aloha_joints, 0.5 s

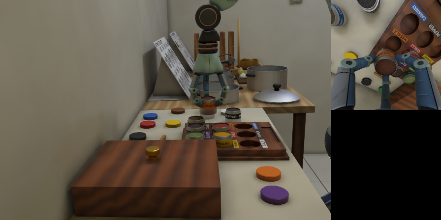R joints -8 13 114 -2 42 -95, 409 58 111, 1 1 -100, -23 97 0, 47, tips 0 -32 146, 27 16 146, -27 15 146. Torso joints 193. Base. Camera 299 1046 367, 23 -93 -27, -97 -23 -6
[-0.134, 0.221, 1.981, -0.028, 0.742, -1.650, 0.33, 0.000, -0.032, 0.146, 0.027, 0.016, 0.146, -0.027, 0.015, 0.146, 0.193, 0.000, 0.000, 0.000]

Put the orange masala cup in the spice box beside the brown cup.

[-0.150, 0.208, 2.114, -0.046, 0.631, -1.653, 0.22, 0.000, -0.015, 0.140, 0.005, 0.003, 0.136, -0.004, 0.002, 0.136, 0.193, 0.000, 0.000, 0.000]
